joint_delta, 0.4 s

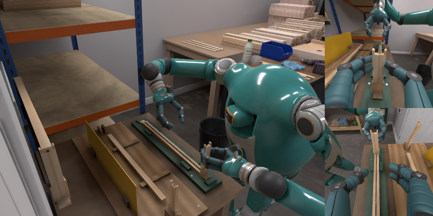R joints 83 66 -46 111 124 -68 45, 416 -51 173, -18 72 -67, 97 25 1, 45, tips 0 -32 145, 12 30 146, -12 30 147. L joints 14 59 0 136 -67 41 -137, 361 112 134, 26 -95 -17, -97 -26 -2, 21, tips 0 19 145, 12 -19 146, -12 -19 146. Torso joints 438. Base. Camera 753 637 676, -33 -80 -50, -93 38 0

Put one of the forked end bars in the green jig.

R502501501501500500502501t500500500i500500500m500500500 L506511505506497501520485t500468482i500527488m500527488 B500500500
